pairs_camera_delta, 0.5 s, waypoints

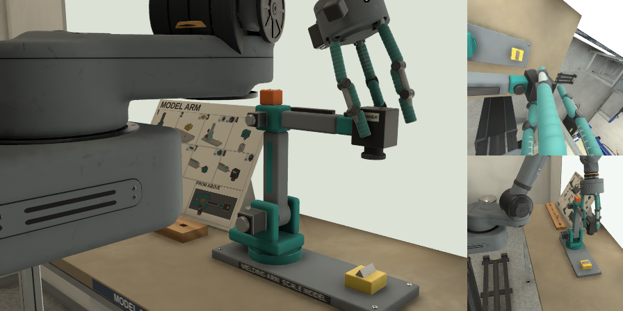R 223 -50 737, 28 96 -9, 94 -25 24, 59. Base. Camera 373, -1 -98 -19

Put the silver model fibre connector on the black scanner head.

position x=-9 y=-28 z=+4 | base forward=+0 left=+0 turn_left=+0.0
